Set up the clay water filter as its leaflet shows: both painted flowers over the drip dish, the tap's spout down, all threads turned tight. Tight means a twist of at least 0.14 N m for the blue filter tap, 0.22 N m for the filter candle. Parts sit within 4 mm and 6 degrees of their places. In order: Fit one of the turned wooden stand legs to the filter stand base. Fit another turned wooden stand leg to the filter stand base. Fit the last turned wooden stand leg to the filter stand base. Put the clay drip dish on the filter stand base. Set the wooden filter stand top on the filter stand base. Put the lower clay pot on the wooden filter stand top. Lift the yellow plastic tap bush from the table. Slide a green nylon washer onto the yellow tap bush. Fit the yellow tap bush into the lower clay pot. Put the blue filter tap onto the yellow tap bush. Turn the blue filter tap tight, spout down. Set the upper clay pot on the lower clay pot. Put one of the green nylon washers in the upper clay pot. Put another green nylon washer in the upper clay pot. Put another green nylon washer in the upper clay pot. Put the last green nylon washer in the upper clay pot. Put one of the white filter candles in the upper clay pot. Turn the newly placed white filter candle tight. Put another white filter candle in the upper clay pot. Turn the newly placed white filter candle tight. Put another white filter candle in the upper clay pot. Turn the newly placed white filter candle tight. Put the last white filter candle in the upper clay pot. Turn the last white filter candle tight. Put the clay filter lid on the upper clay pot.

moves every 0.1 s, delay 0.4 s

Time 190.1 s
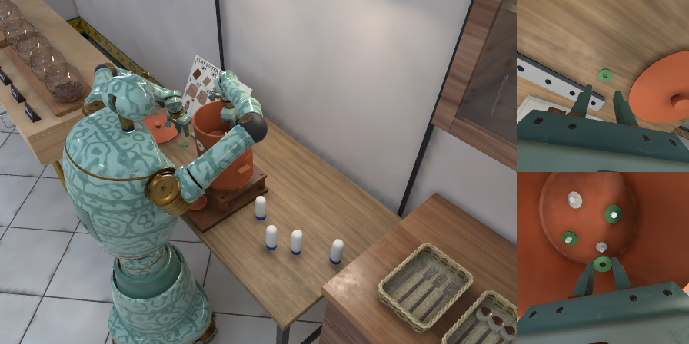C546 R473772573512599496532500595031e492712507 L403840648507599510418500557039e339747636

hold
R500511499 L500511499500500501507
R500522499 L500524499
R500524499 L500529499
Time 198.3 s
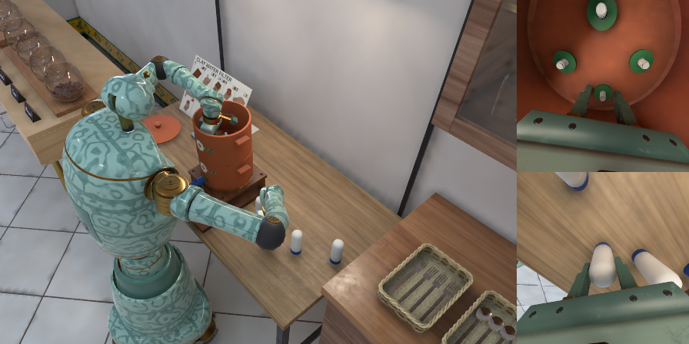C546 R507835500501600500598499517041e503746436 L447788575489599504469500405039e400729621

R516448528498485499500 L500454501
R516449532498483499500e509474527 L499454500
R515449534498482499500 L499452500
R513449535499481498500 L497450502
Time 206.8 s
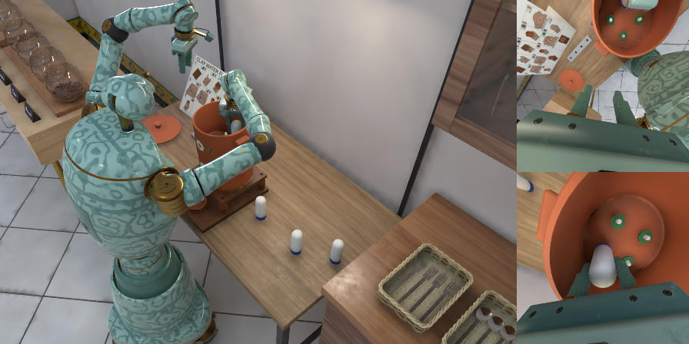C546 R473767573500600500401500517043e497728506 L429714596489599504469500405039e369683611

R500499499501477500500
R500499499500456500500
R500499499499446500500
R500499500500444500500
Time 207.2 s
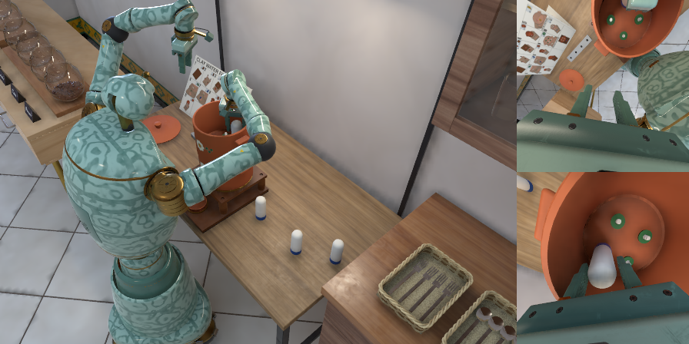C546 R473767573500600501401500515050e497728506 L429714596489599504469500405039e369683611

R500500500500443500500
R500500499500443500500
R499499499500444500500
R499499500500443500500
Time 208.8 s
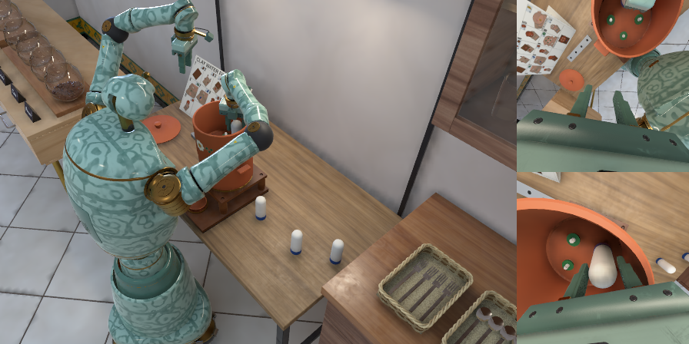C546 R473767573500600501600500493050e495714503 L429714596489599504469500405039e369684611

R500499500500444501500
R500499500500444501500
R500499499500443500500
R500500499500447500500
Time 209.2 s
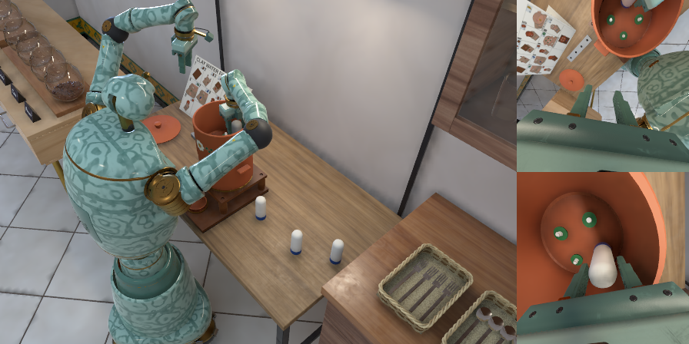C546 R473767573500600501573499568050e494712503 L429714596489599504469500405039e369684611

R499500500500467500500
R499499500500488500500
hold
R500500499500500500500
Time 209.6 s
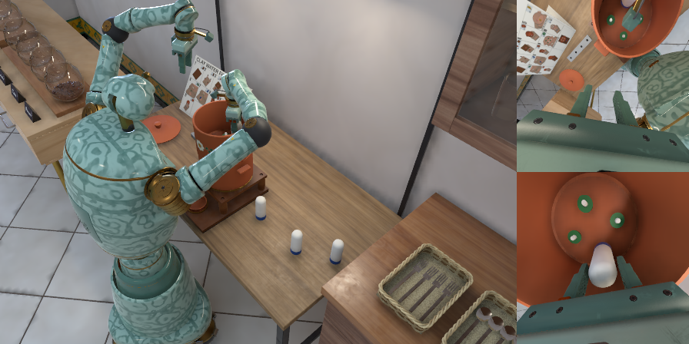C546 R473767573500600501501499600050e494710503 L429714596489599504469500405039e369684611

hold
R500500500500500500487
R499499500
hold
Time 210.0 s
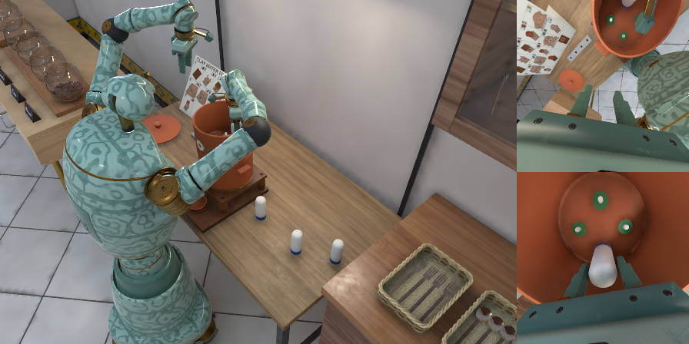C546 R473767573500600501490499599050e493710503 L429714596489599504469500405039e369684611

hold
R499499499500500500494
hold
R499499499500504500500
R499499499500523500500
R499499500500543500500
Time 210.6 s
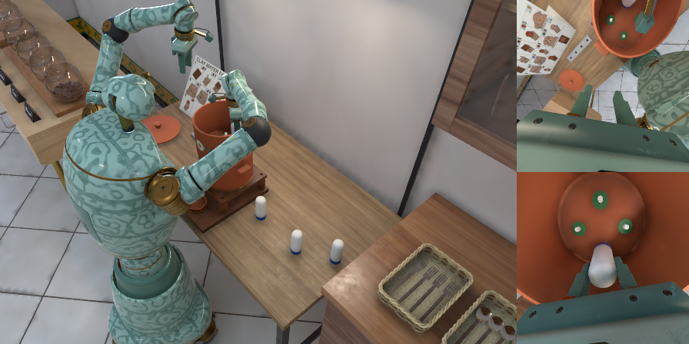C546 R473767573500600501490499599042e494710503 L429714596489599504469500405039e369684611

R499499500500554500500
R499499500500556500500
R499499500500556500500e503506499
R499499500500556500500
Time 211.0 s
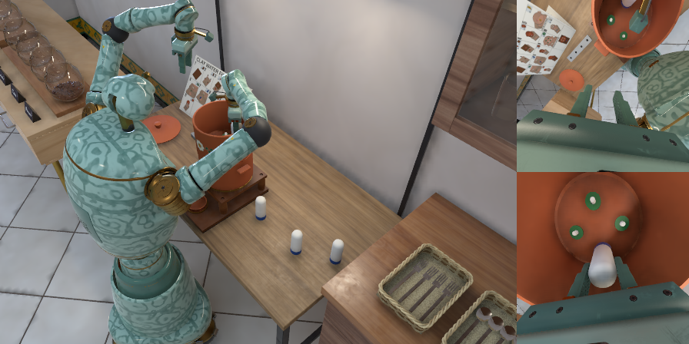C546 R473767573500600501521499598042e494710503 L429714596489599504469500405039e369684611

R500499500500556500500
R500499500500556500500
R500499500500556500500
R500499500500555500500
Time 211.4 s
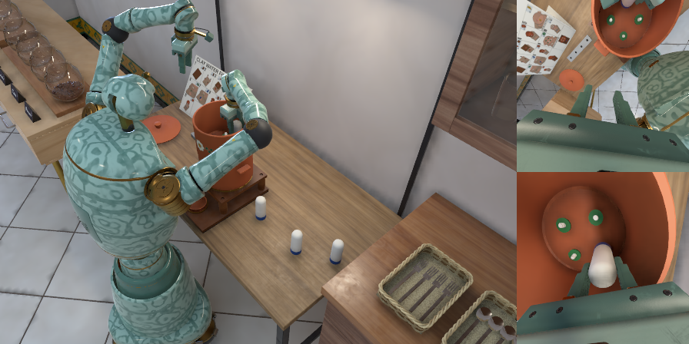C546 R473767573500600501586500551042e495713503 L430714596489599504469500405039e369683611

R500499501500556500500
R500499501500557500500e502509502
R500499500500557500500
R500499500500556500500
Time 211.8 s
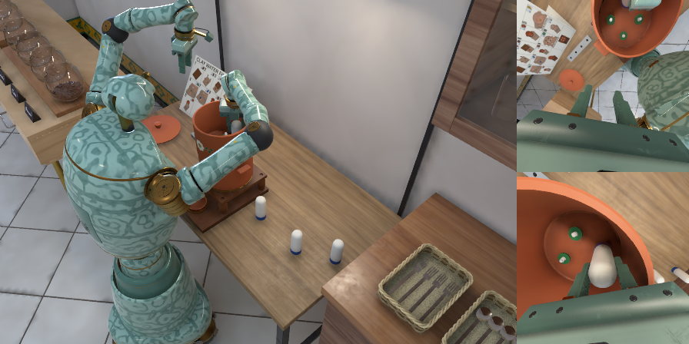C546 R473767573500600501596501472042e495715503 L429714596489599504469500405039e369684611

R501499500500556500500
R501499500500556500500
R501499500500556500500
R501499500500556500500
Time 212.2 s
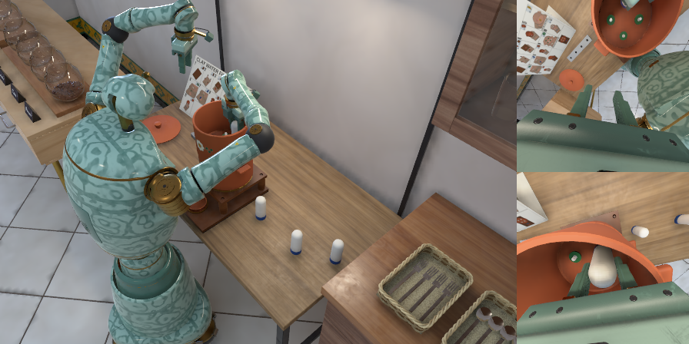C546 R473767573500600501545501410042e496718504 L429714596489599504469500405039e369683611

R500499500500556500500
R500499500500557500500
R500499499500556500500
R500499499500555500500e502513501
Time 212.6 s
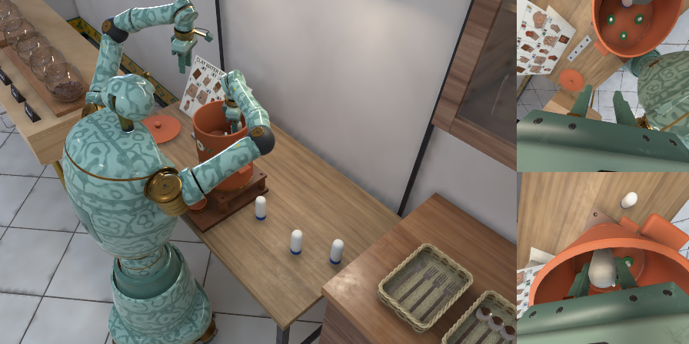C546 R473767573500600501466501406042e497721504 L429714596489599504469500405039e369683611

R500499499500556500500
R500499499500552500500
R500499499501533500500
R499499499501513500500
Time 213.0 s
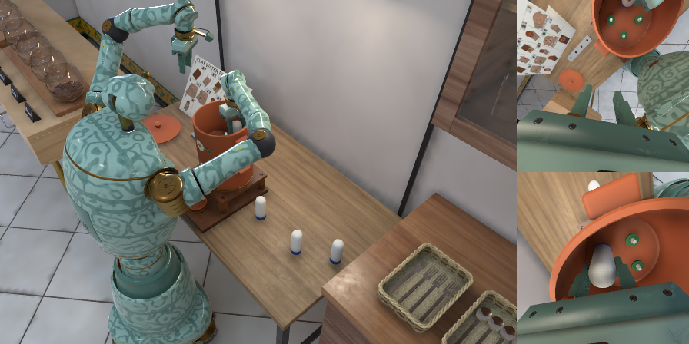C546 R473767573500600501408500462042e497725505 L429714597489599504469500405039e369683611

hold
hold
R499499499500499500510
R499499499500499500508
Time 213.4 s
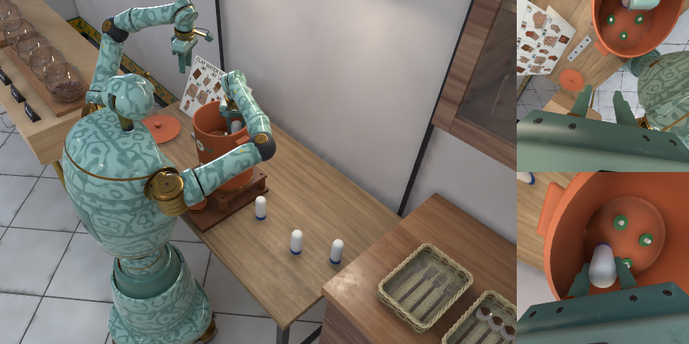C546 R473767573500600501401500511042e498728506 L429714596489599504469500405039e369683611

hold
R500500500
R500500500501496500500
R500499500500475500500
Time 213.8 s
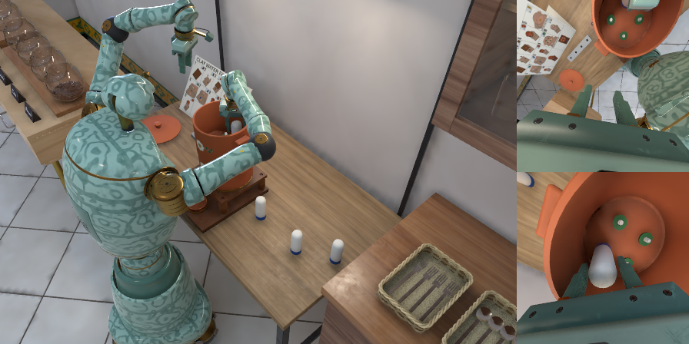C546 R473767573500600500401500511050e497728506 L429714596489599504469500405039e369683611

R499499499500453500500
R499499500500442500500
R500500499500440500500
R500500499500439500500
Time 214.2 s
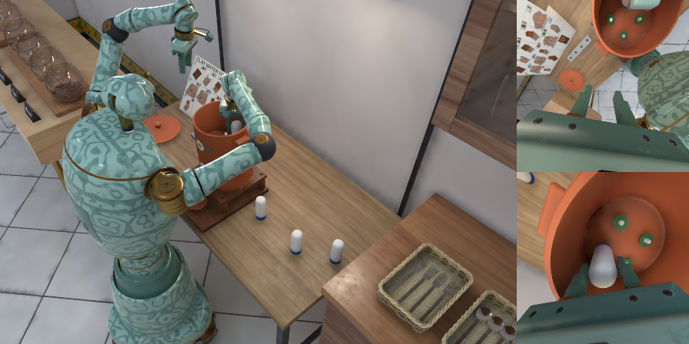C546 R473767573500600501400500496050e498727505 L429714596489599504469500405039e369683611

R500499500500440500500
R500499500500440500500
R500499499500440500500
R500499499500439500500
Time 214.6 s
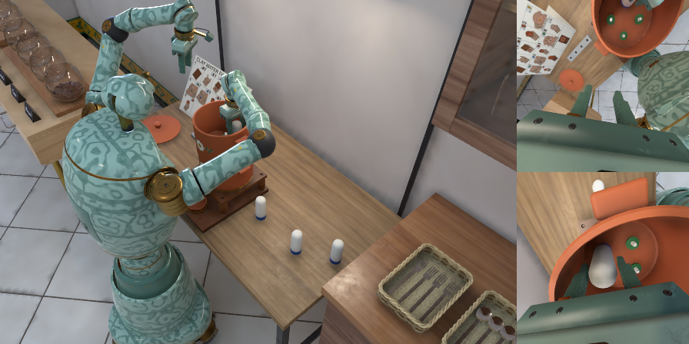C546 R473768573500600501439500421050e497722504 L429714596489599504469500405039e369683611

R500499500500439500500
R499499500500439500500
R499499500501440500500
R500500499501440500500
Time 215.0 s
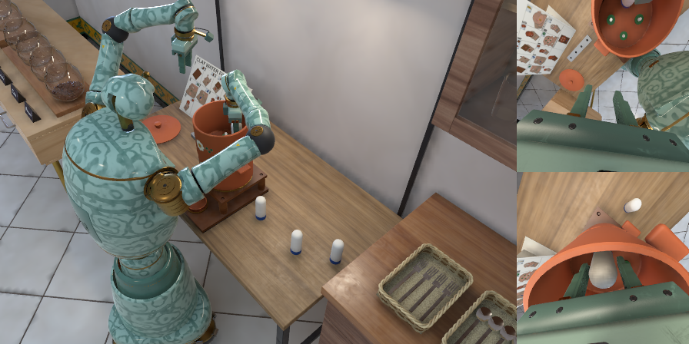C546 R473767573500600500523500403050e496718504 L429714596489599504469500405039e369683611

R500500499500439500500
R500499500500439500500
R500499500500439500500
R499499499500439500500
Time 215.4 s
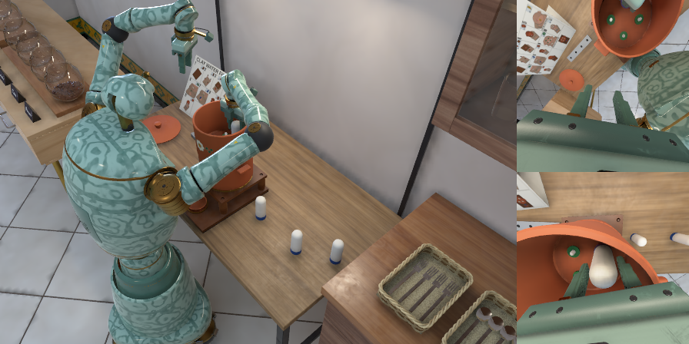C546 R473767573500600501590500456050e495715503 L429714596489599504469500405039e369683611

R499499499500440500500
R500499500500440500500
R500500500500439500500e500500500
R499500500500439500500
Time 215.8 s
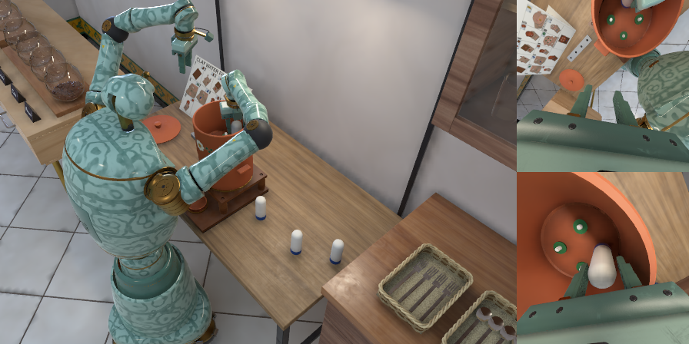C546 R473767573500600501590500543050e494712503 L429714596489599504469500405039e369683611

R500500499500443500500
R500499499500464500500
R500499500500486500500
hold
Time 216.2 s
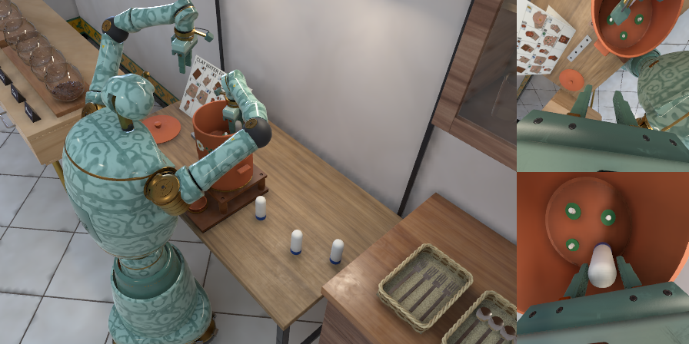C546 R473767573500600501524499597050e494711503 L429714596489599504469500405039e369683611

hold
R499500499500501500488
hold
hold
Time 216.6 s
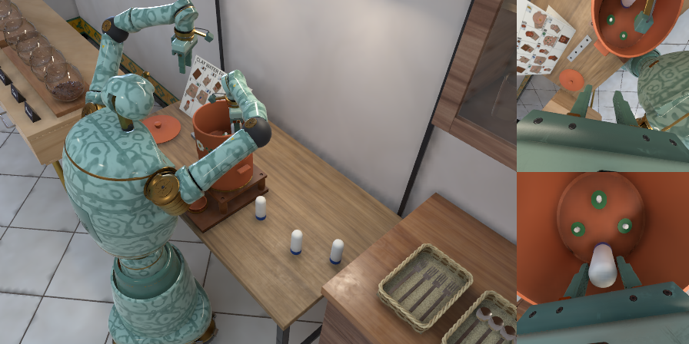C546 R474767573500600501491499600050e494710503 L429714596489599504469500405039e369683611

hold
hold
R500499500500500500495
R500499500500504500500
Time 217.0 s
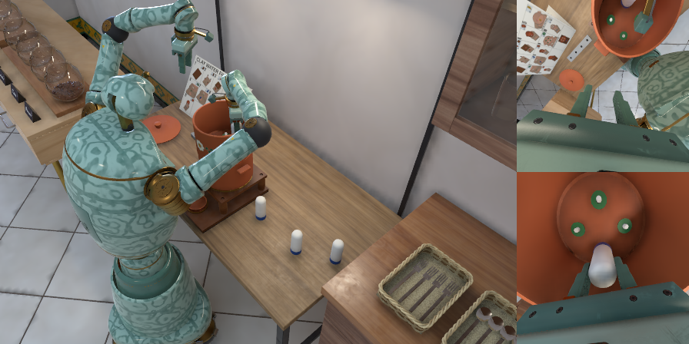C546 R473767573500600501492499600041e494711503 L429714596489599504469500405039e369683611

R500499500500523500500
R500499500500544500500
R500499500500554500500
R500499500500557500500
R500499500500557500500
R500499500500556500500
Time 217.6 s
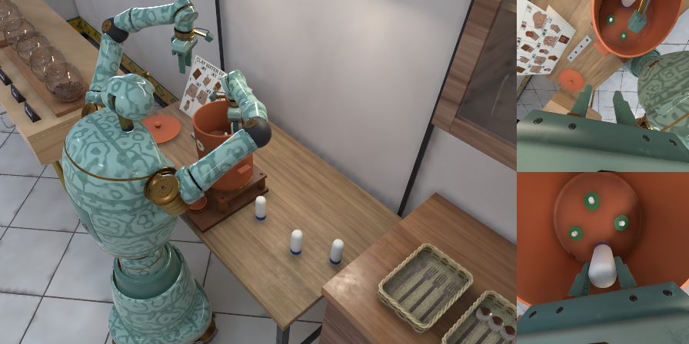C546 R473767573500600501524499597041e494711503 L429714596489599504469500405039e369683611

R500499500500557500500
R500499500500558500500
R500499500500557500500
R500499501500557500500
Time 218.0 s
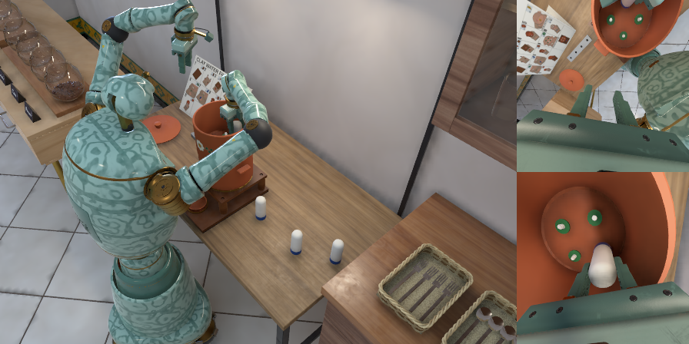C546 R473767573500600501587500548041e495713503 L429714596489599504469500405039e369683611

R500499501500557500500
R500499501500557500500
R501499501500557500500e503511501
R501499500500557500500
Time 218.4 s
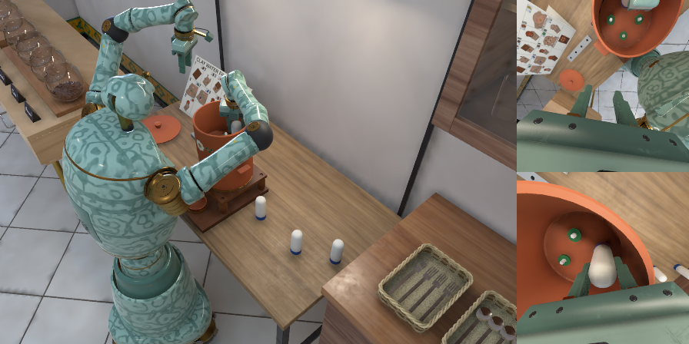C546 R473768573500600501595500467041e495715503 L429714596489599504469500405039e369683611

R501499500500557500500
R501499500500557500500
R501499500500557500500
R501499500500557500500
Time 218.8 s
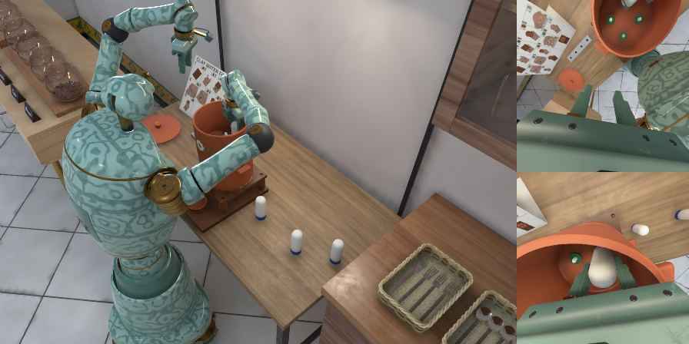C546 R473768573500600501540501408041e496718504 L429714596489599504469500405039e369683611

R501499500500557500500
R500499500500557500500
R500499500500556500500
R500499500500557500500
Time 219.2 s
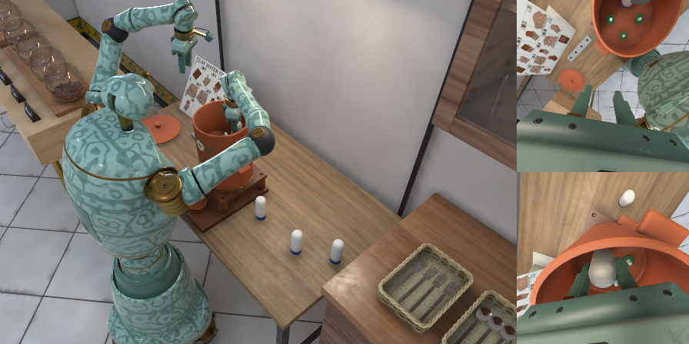C546 R473768573500600501459500409041e497722504 L429714596489599504469500405039e369683611

R500499500500557500500
R500499499500553500500
R500499499501534500500
hold
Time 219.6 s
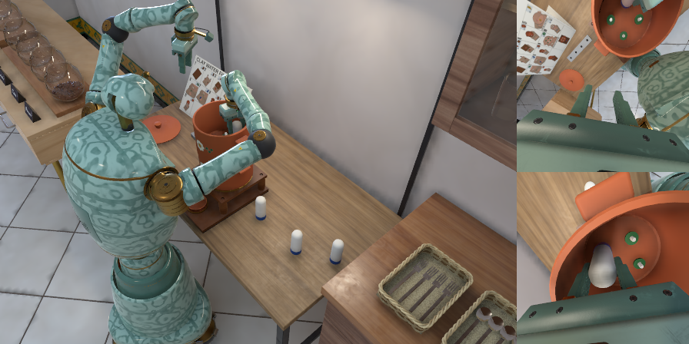C546 R473768573500600500405500470041e497725505 L429714596489599504469500405039e369683611

R500499500500502500500
hold
hold
R500499499500500500510
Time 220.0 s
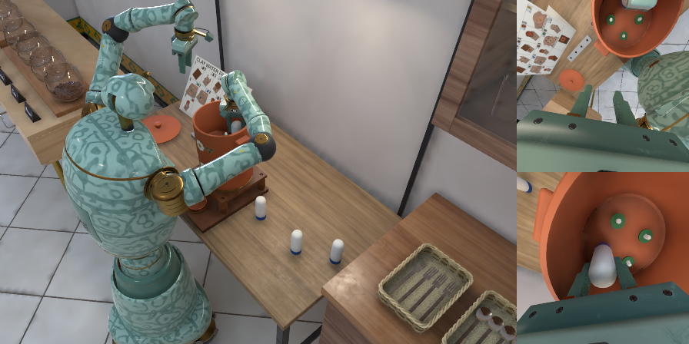C546 R473768573499600501402499519041e498728506 L429714596489599504469500405039e369683611

R500499499500500500509
hold
hold
R499500500500496500500
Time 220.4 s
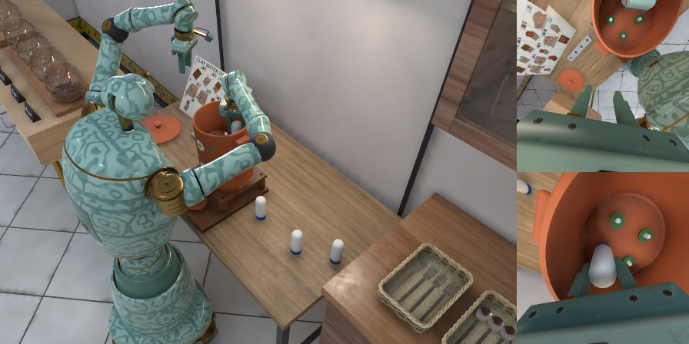C546 R473768573499600501402499520043e498728506 L429714596489599504469500405039e369683611

R499500500500475500500
R499500500500453500500
R499499499500443500500
R500499499500440500500
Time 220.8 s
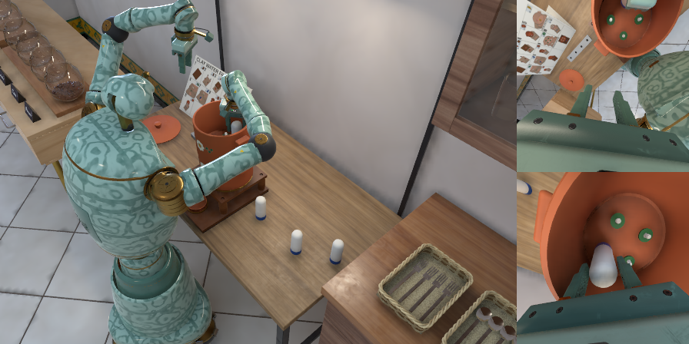C546 R474768573499600501402499518050e498728506 L429714596489599504469500405039e369683611

R500499499500440500500
R500499500500440500500
R500499500500441500500
R500499500500440500500
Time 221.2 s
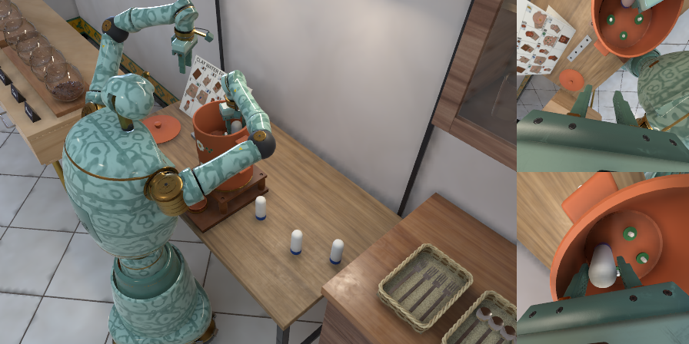C546 R473768573500600500416500445050e497724505 L429714596489599504469500405039e369683611

R500500499501440500500
R499500499501440500500
R500499499500440500500
R500498500500440500500e498495501
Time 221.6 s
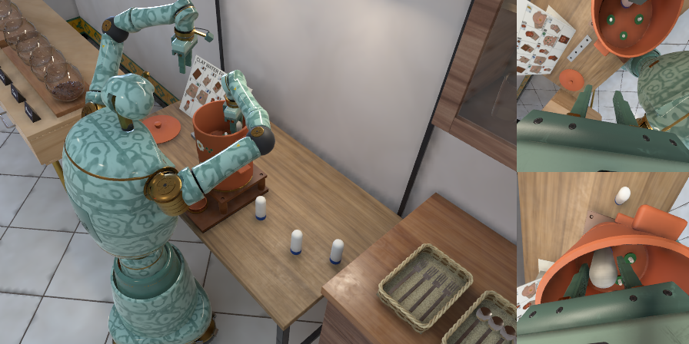C546 R474768573500600500489500401050e496719504 L429714596489599504469500405039e369683611

R500499500500441500500
R499500500500440500500
R499500499500440500500
R500500499500441500500
